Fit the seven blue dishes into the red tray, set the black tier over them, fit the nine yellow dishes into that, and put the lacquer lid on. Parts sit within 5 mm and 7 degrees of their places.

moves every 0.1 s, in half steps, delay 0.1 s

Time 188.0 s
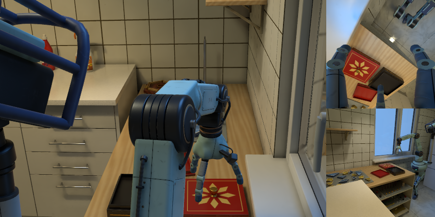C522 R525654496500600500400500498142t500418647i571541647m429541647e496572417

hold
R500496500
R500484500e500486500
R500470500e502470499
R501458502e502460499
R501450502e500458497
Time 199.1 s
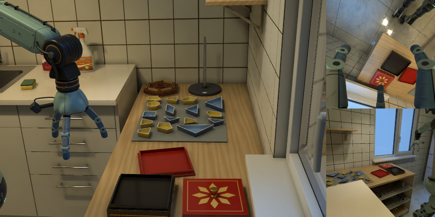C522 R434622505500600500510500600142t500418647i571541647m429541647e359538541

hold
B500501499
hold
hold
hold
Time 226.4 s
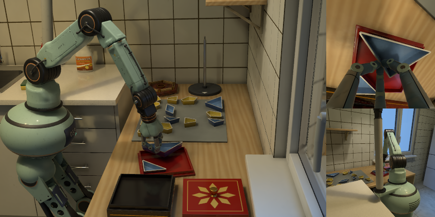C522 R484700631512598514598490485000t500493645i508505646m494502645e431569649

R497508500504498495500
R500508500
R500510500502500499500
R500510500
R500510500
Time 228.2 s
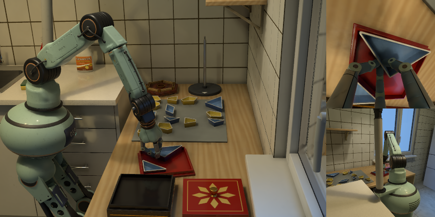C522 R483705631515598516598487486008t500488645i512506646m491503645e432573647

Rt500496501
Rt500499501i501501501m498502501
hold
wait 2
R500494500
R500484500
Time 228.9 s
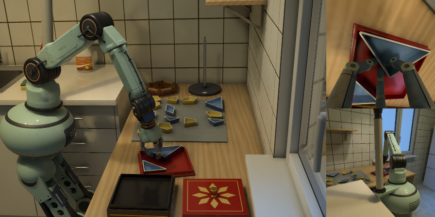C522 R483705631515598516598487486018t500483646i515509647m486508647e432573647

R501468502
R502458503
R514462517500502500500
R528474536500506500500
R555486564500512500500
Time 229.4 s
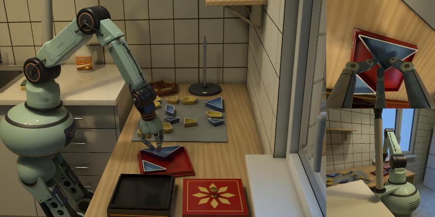C522 R485697634515598516598487484018t500483646i515509647m486508647e429568650

R578496591502516499500
R592502608502518499500
R597502617503518498500
R600500622503518498500
R601500624503520498500
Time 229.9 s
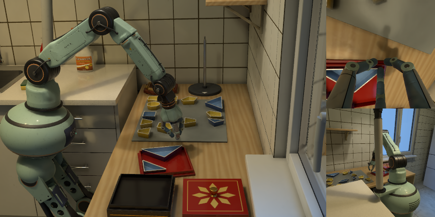C522 R508696660518597515594487469018t500483646i515509647m486508647e437571664

R602500621502520496500
R601500619504520495500
R599500621505520496500
R597502617505518496500
R586508600502516496500
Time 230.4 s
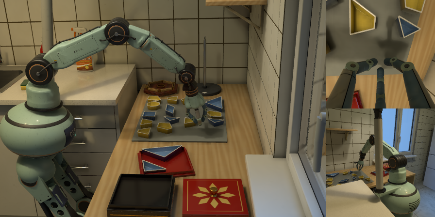C522 R536695693522597513587487452018t500483646i515509647m486508647e448586682

R568514581502514496500
R543518552
R521518524503504498500
R511510507
R503504500
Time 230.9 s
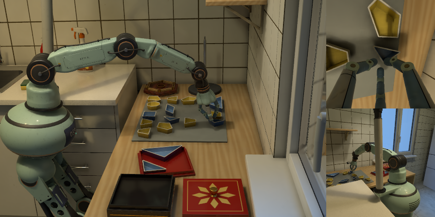C522 R549699709524596513582487444018t500483646i515509647m486508647e454605692

R499502498499500498500
hold
R502500499
hold
R500500500
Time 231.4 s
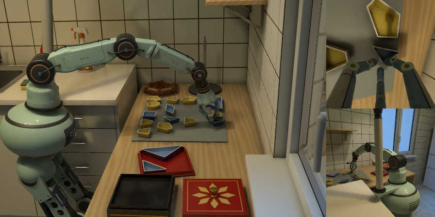C522 R549699709525596512582486444018t500483646i515509647m486508647e454605692

hold
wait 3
R500502500
R501506502
R501510504
R501512504
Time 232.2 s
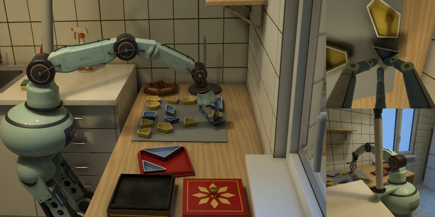C522 R549700709525596512582486444018t500483646i515509647m486508647e454606692

R502510503
R502510503
R501510502
R500510500
R501508502
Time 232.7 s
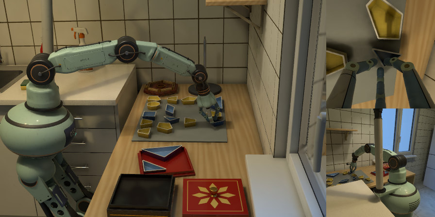C522 R549703710525596512582486444018t500483646i515509647m486508647e454609692

R501508502
R501510502t500504500i495497500m504498500
R500510500
R500508500t500504500i495497500m505498500
Rt500504501i495497500m505497500
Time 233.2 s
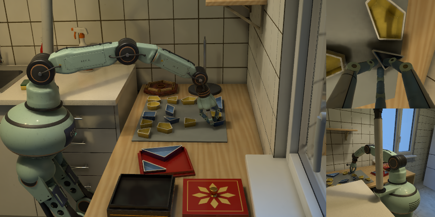C522 R550705710525596512582486444012t500486646i512507647m488507647e455611693

R500502500t500504501i495497500m505497500
Rt500505500i499499499m505497500
Rt500507499m506497499
Rt500508496i489493494m510495494
Rt500515491i477487486m519490486
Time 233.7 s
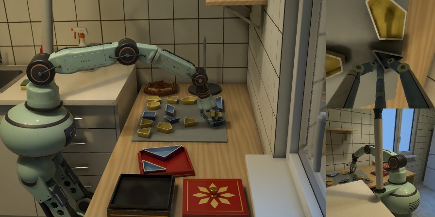C522 R550706710525596512582486444004t500491648i511506648m493503648e455611693

Rt500521485i469482476m527485476
Rt500522485i469482475m528485476
hold
hold
hold
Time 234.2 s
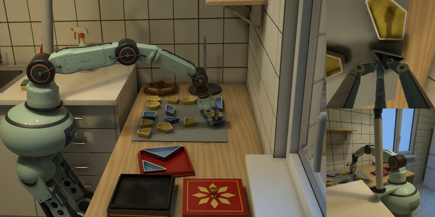C522 R550706710525596512582486444000t500494646i508505647m494502646e455612693

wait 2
R500494500
R500484500
R500466500
R499454498500498500500
R495454491500494500500
R486464475500486503500
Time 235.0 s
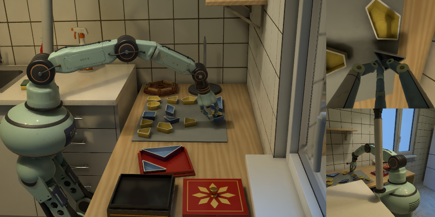C522 R550699710525596513582486445000t500494646i508505647m494502646e454607692

R467478447500468503500
R450492420498448501500
R435498396497434502500
R425500381495426504500
R421500376495420504500
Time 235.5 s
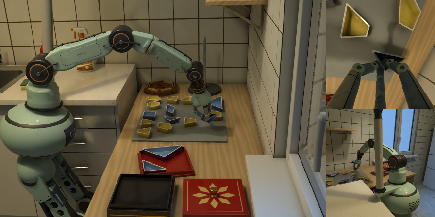C522 R539694694518597519597486478000t500494646i508505647m494502646e451593682

R420500377495420504500
R420500377495420504500
R420500377497420502500
R420500375496418501500
R419500373494418499500
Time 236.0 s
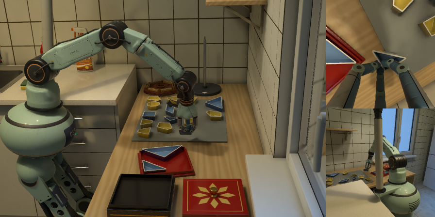C522 R517694661502597523586487550000t500494646i508505647m494502646e445585664

R421500376494420499500
R423500382494422499500
R432504396497432500500
R446510418497446500500
R465516446497464500500
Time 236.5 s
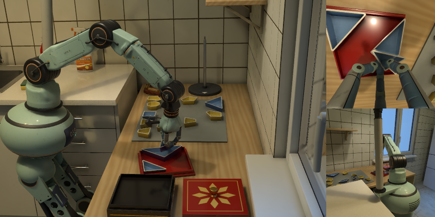C522 R496695629490598516531488594000t500494646i508505647m494502646e439582649

R482516474497482500500
R494510489498492501500
hold
R500500500
hold
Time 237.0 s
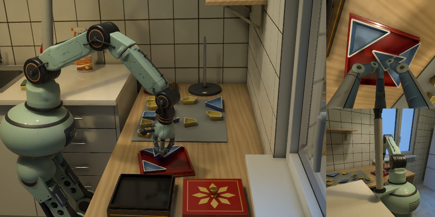C522 R490698621488598513513489599000t500494646i508505647m494502646e438583646

hold
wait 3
R500502500498500501500
R500506497497500502500
R500510497
R500510500
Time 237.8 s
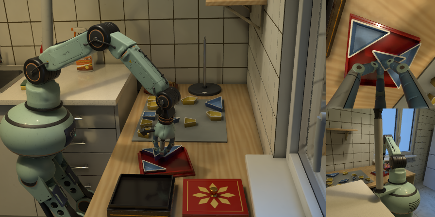C522 R490698620487598511513490599000t500494646i508505647m494502646e438584646

R500510500
R500510500
R500510500
R500510500
R500510500
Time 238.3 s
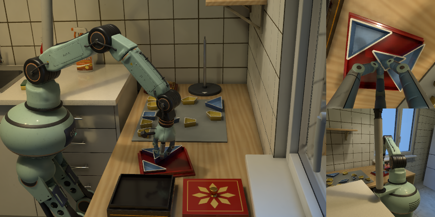C522 R490701620486598511513491599000t500494646i508505647m494502646e439585646

R500510500
R500510500
R500510500
R500510500
R500510500
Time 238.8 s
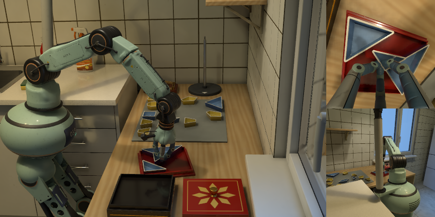C522 R490704620486598511513491599000t500494646i508505647m494502646e440587645

R500508500
hold
hold
hold
Rt500511494i483490490m515492490
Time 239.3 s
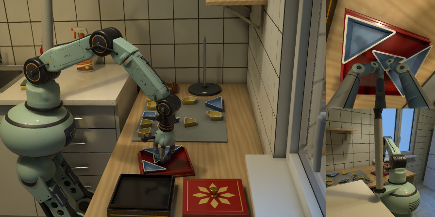C522 R490705620487598511513491599000t500494646i508505647m494502646e440588645

Rt500499500i499500500m501500500
Rt500498500i502501500m498501500
Rt500497499i503502499m497502499
Rt500493500i506504499m493505500
Rt500492500i506504499
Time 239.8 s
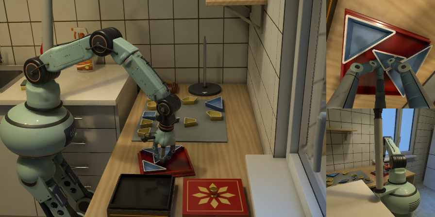C522 R490705620487598511513491599006t500490646i511507647m492503646e440588645

Ri503502500m495504501
Rt500498500
Ri499499500
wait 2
R500494500t500498500i502501500m498502499
R500484500i502501500
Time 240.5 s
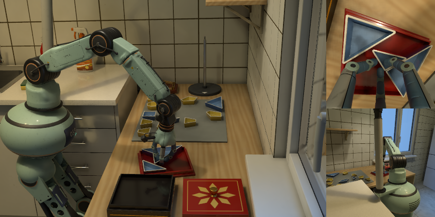C522 R490705620486598511513491599018t500483646i515508647m486508647e440588645

R500468500
R501456504500502500500m499501500
R509460521500508500500
R517474545502516499500
R533488581501528494500
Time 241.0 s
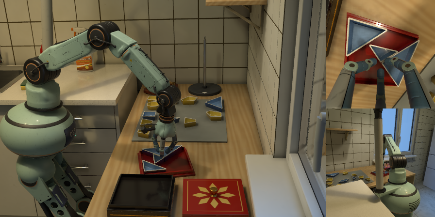C522 R492696624487599512518491598022t500481646i517509647m484510646e438583647

R546496611501540492500
R554500635504548492500
R557500645507552492500
R560500646508554491500
R560500646509554493500
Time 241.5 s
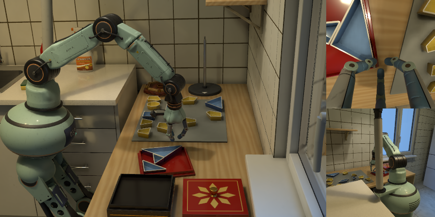C522 R505695657500599517555486582022t500481646i517509647m484510646e441578662

R559500647512554493500
R560500649514554492500
R560500646515554493500
R561502650516554495500
R563502649518552494500
